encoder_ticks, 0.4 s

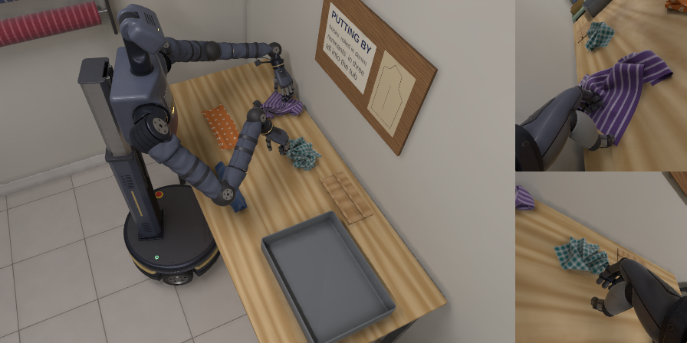R joints 42 21 -48 110 22 -100 52, 520 -74 121, -10 0 -99, 99 1 -10, 26, tips 15 26 125, 21 68 125, 4 67 125, -13 68 122, -28 69 109. L joints 50 38 -39 45 89 -75 -81, 611 362 17, -1 0 -100, -37 93 0, 60, tips 15 -10 124, 21 -85 126, 4 -84 126, -13 -85 122, -27 -87 109. Torso joints 700. Base. Camera 300 -1175 1414, 8 60 -79, 99 -12 1
2520,2286,1498,3297,2298,910,2637,26,15,26,125,21,68,125,4,67,125,-13,68,122,-28,69,109,2615,2484,1606,2557,3065,1192,1129,60,15,-10,124,21,-85,126,4,-84,126,-13,-85,122,-27,-87,109,700,0,0,2048

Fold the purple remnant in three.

2521,2285,1497,3294,2298,911,2637,27,15,26,124,21,68,125,4,67,125,-13,68,121,-28,69,110,2615,2477,1607,2540,3064,1195,1117,59,15,-12,124,22,-85,126,4,-85,126,-13,-82,122,-27,-83,109,699,0,0,2048
